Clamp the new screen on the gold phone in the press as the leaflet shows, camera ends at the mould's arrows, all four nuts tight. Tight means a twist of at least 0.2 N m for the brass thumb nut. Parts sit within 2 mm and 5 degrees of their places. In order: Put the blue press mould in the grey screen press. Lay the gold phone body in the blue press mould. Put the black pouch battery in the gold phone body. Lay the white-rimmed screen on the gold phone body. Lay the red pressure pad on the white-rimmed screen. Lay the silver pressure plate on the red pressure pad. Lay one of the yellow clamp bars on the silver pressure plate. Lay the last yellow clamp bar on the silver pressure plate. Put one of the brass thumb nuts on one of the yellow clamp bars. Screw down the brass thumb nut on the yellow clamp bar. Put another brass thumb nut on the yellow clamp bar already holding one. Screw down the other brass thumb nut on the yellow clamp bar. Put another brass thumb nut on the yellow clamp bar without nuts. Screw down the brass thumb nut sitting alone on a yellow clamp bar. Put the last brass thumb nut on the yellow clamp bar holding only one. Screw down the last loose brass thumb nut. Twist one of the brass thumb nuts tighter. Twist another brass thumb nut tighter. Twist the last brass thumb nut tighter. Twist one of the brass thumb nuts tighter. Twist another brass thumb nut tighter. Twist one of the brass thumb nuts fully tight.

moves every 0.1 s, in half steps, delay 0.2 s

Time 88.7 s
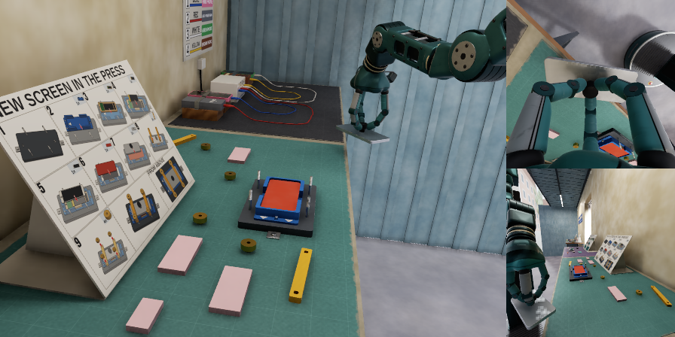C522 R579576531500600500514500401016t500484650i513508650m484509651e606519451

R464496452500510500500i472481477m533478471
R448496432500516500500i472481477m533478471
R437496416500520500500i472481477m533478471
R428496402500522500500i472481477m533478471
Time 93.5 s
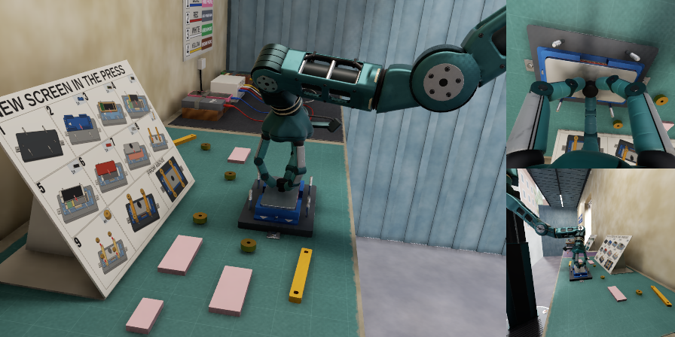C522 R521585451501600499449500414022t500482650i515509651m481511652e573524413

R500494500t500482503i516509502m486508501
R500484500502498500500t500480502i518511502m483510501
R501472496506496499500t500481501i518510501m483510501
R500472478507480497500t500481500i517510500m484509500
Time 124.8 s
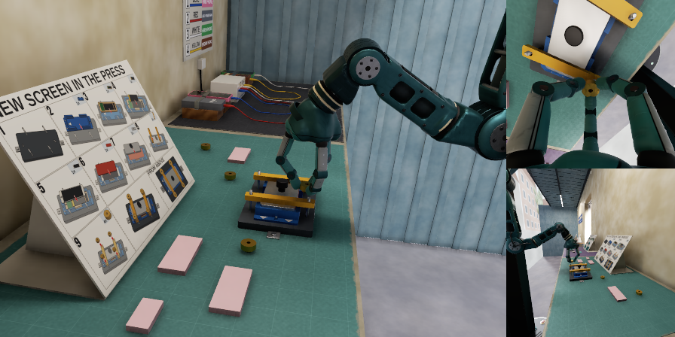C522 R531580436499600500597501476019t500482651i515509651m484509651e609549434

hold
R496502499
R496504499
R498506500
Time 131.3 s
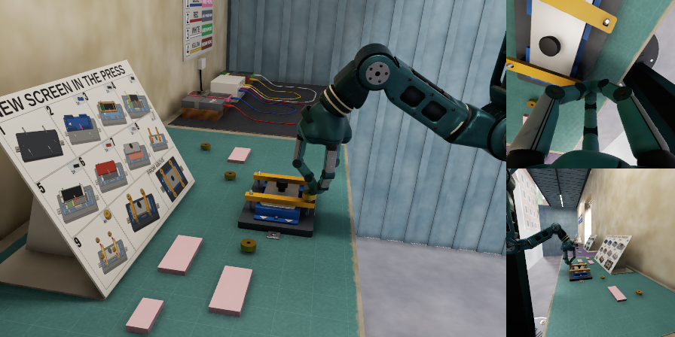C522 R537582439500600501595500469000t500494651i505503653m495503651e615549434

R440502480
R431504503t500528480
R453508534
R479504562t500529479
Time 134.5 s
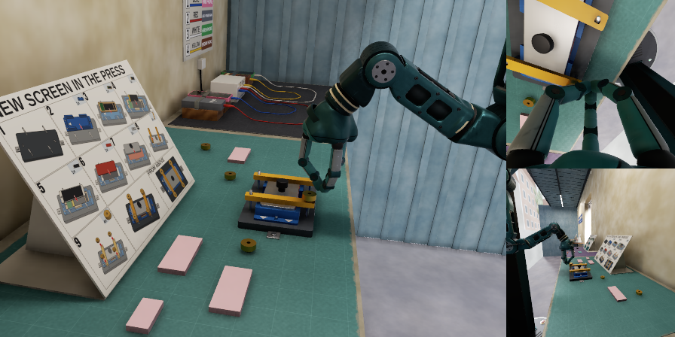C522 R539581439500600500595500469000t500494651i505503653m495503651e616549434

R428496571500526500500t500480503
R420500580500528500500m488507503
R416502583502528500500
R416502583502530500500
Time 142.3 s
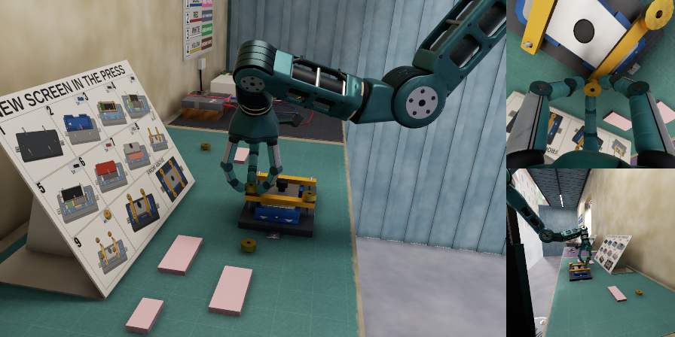C522 R505583441500600500494500400026t500480651i520511652m481511652e569535430

R500482500500474500500t500497501i502501501
R500488500500484500500
hold
hold
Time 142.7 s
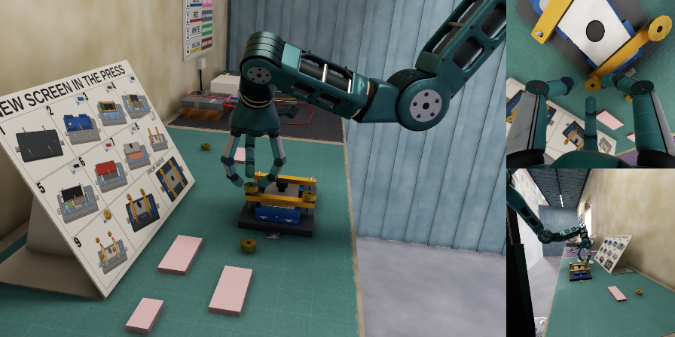C522 R505579441500600500512500401036t500475652i523513652m477513652e571536430

R511500495500458500500t500502500i497499500m503498500
R521500491500416500500t500504500i495497500m505497500
R527500492500404500500t500504500
R527500492500404500500t500504500i495497500m505497500
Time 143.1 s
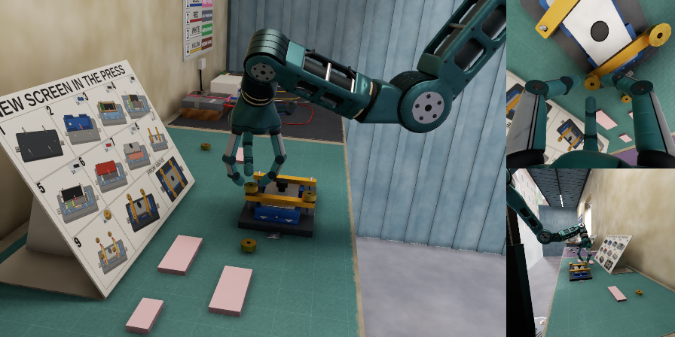C522 R505579441500600500527499404036t500474652i523513653m477513653e574538430

R518502484500402502500t500504500i495497500m505497500
R506506475500410502500t500504501i495497500m505497500
R485512474500444500500t500504501i495497500m505497500
R466516481t500505500i495497500m505497500
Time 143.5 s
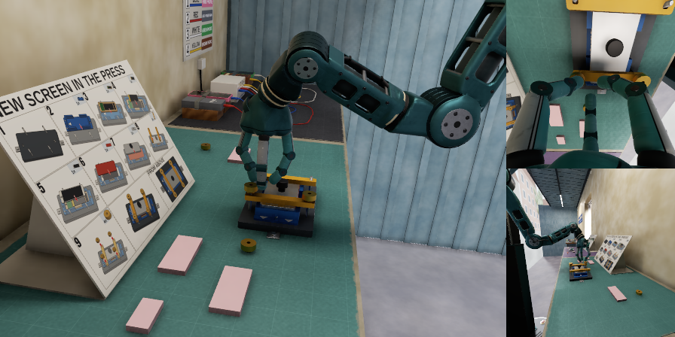C522 R510579439501600500580500439024t500479652i518510653m482510653e587544432

R450514495t500505500i495497500m505497500
R443508516t500504500i495497499m505497499
R460500541t500505500i495497500m505497500
R487500563t500505500i498499501m505497499
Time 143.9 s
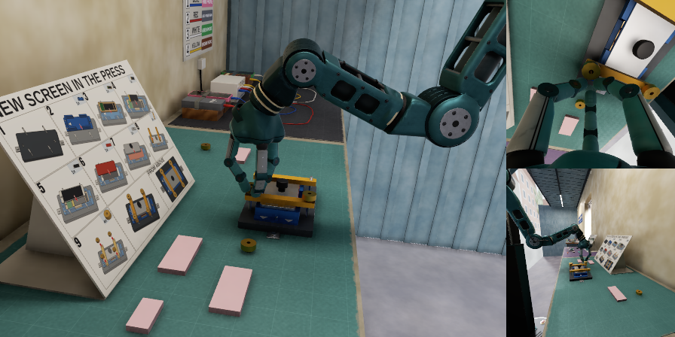C522 R506581434500600500595500470011t500485652i512507653m488507653e584543432

R516502563t500505500i499499502m505497500
R537502552t500506499
R552502519t500510495i490494494m514492492
R561500482t500521487i475486481m525485480
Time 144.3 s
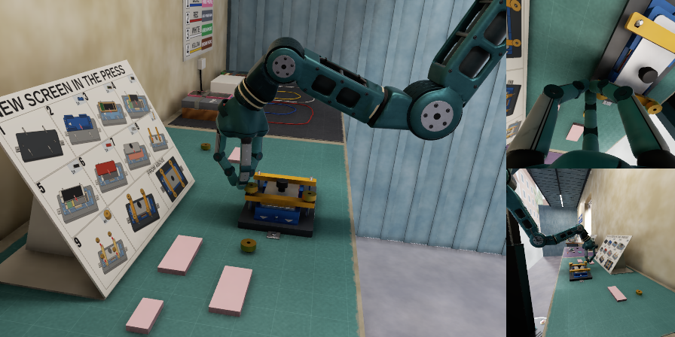C522 R499582443500600500595500470001t500490653i505503652m491505654e581542436

R548502456t500530479i464479466m535480466
R525504447t500532476i462478461m538478461
R490504454i462478461m538478461
R459504462
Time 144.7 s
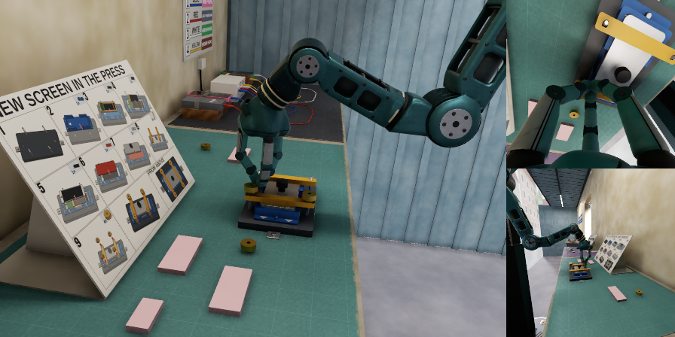C522 R510581443500600500595501469000t500493652i505503653m495503653e589545435

R440502482
R433504505t500529478
R457506534
R484502560
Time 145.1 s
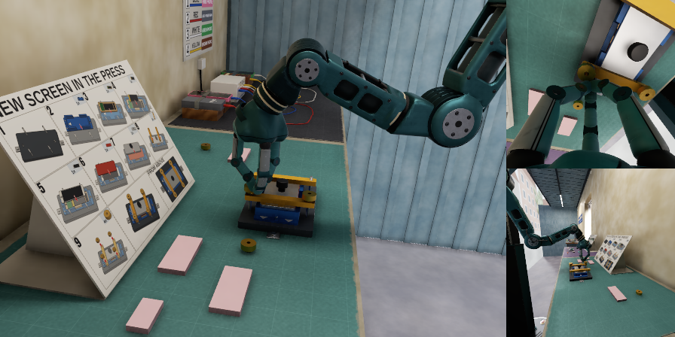C522 R505581435500600500595500470000t500494652i505503653m495503653e584543433

R517504563
R539502552
R550502519
R551502483
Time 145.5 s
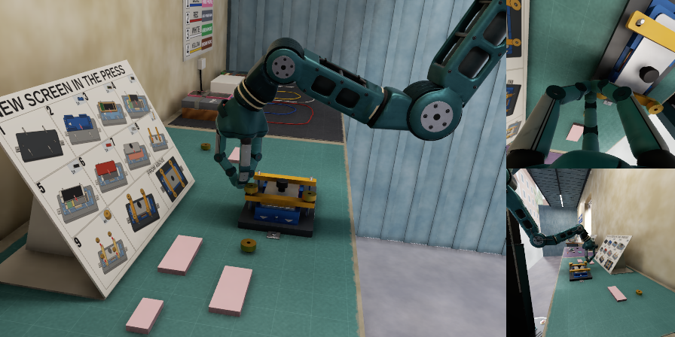C522 R500582444500600500595500470000t500494652i505503653m495503653e581542435

R540504459
R523504449
R492502455
R459502460
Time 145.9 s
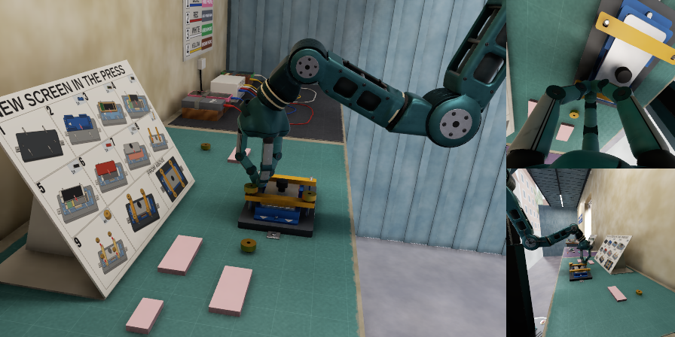C522 R509582445500600500595500469000t500494652i505503653m495503653e589545435

R440502480
R431504503
R455506534
R484502560
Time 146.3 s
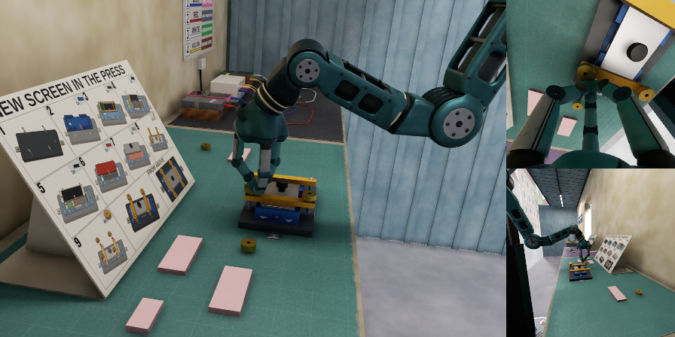C522 R506582435500600500595500470000t500494651i505503653m495503653e585543433

R517504563
R539502554
R552502519
R551502483
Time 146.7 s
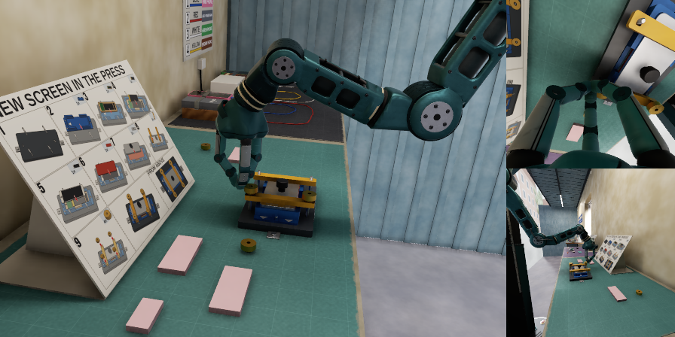C522 R500582444500600500595500470000t500494652i505503653m495503653e581542435

R538504459
R521502450
R492502455
R460502464
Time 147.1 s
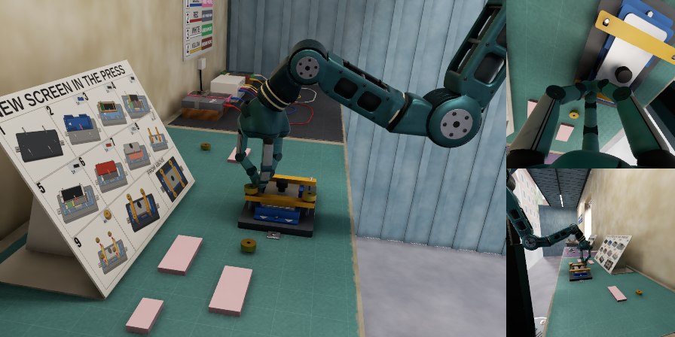C522 R510582443500600501595500469000t500494652i505503653m495503653e589545435

R442502482
R435504505
R455506534
R481502562
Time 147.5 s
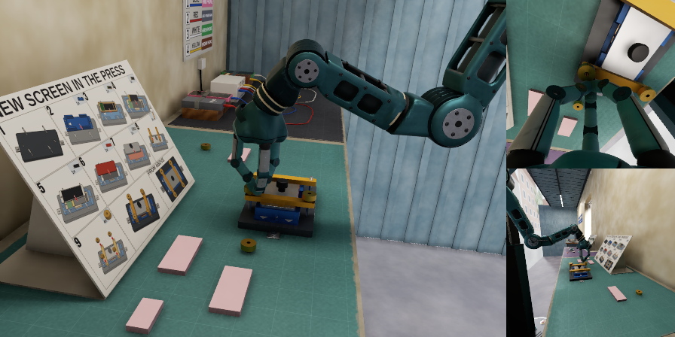C522 R506582435500600500595500469000t500495651i505503653m495503653e585543433

R515504563
R541504554
R552502519
R553502483
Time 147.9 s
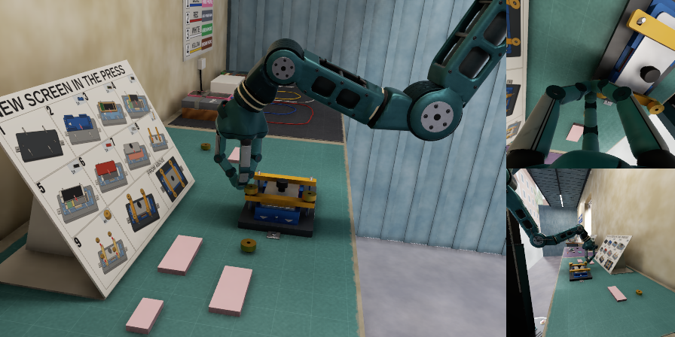C522 R500582443500600500595500469000t500494651i505503653m495503653e581542435

R540504459
R521504450
R490502456
R460502464
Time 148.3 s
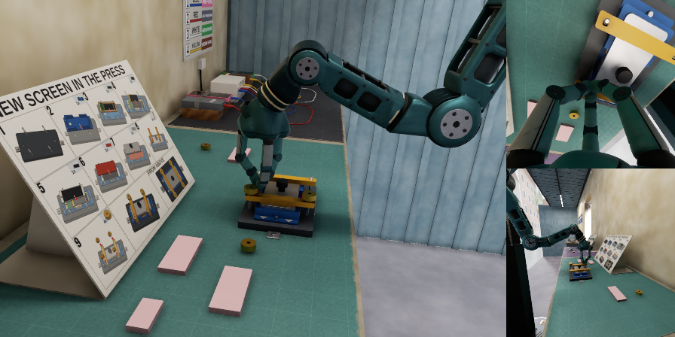C522 R510582443500600500595500469000t500494651i505503653m495503653e589545435

R444502482
R437506503
R455508532
R473504561
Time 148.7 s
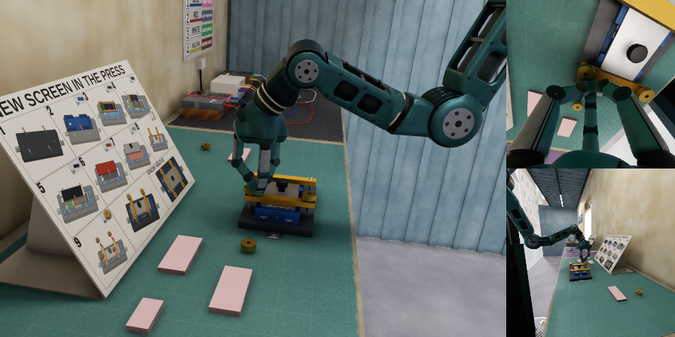C522 R508582436501600500595499469000t500496651i505503653m494503653e585543433

R506504576
R531508565
R539504542
R530496514
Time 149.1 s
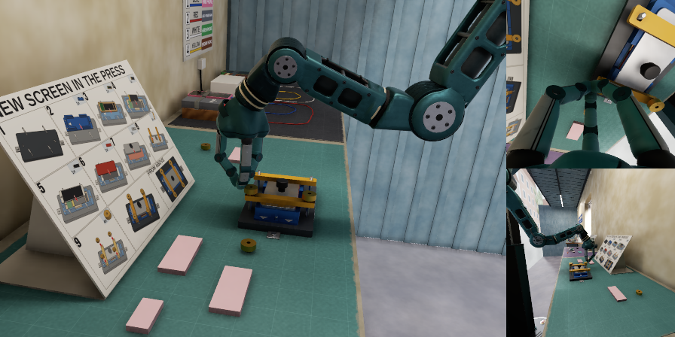C522 R499582441500600500595500470000t500494651i505503653m495503653e581542435

R514492502
hold
hold
hold
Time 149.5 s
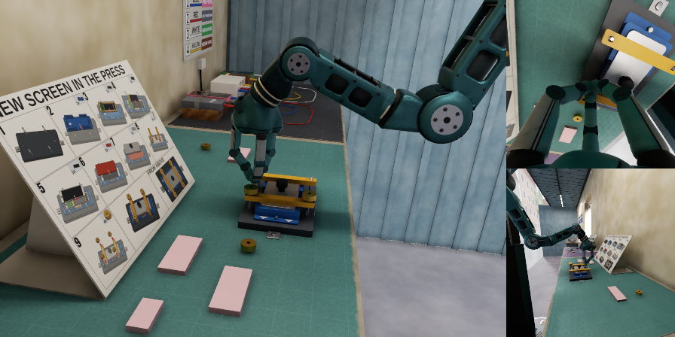C522 R506581448500600500595500469000t500495651i505503653m495503653e585543437

hold
hold
hold
R500498500
